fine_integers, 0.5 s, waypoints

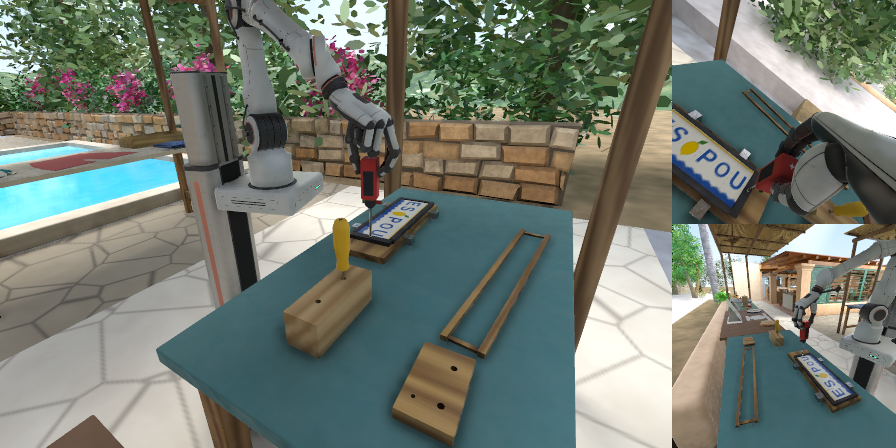R 457 -190 225, 1 1 -100, 99 -17 1, 36, tips 17 37 176, 33 93 177, 9 97 178, -14 61 79, -31 59 72. Base. Camera 638 -987 419, -30 87 -39, 95 32 -4
45738,-19017,22461,-23953,-20231,-239,3602,1685,3739,17587,3331,9264,17735,895,9677,17751,-1406,6117,7935,-3120,5944,7201,0,0,0

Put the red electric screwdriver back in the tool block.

45822,-19073,23052,-21753,-22540,-217,2066,3748,6839,16652,3084,8071,17398,746,8013,17149,-1425,6155,7909,-3044,5897,7280,-16,8,1
